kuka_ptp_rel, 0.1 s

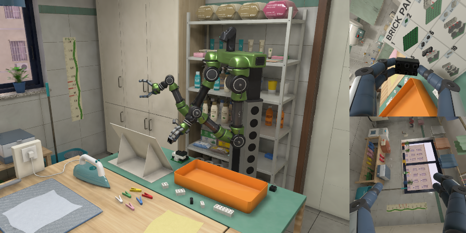R joints 14 17 139 0 -106 0, 608 -354 405, 97 -25 0, 0 0 100, 106, tips 0 -63 146, 12 61 147, -12 61 147. L joints -7 -9 140 -8 -94 57, 514 270 211, 76 55 -34, 4 -56 -83, 41, tips 0 27 144, 12 -31 146, -12 -31 147. Torso joints 562. Base. Camera 889 1830 840, -23 -93 -29, -97 25 0

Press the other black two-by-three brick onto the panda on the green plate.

R: GRIP(106.3)
L: PTP_REL {A1 -0.79, A2 0.90, A3 -0.16, A4 -1.22, A5 -0.94, A6 -10.34}
L: GRIP(26.2)
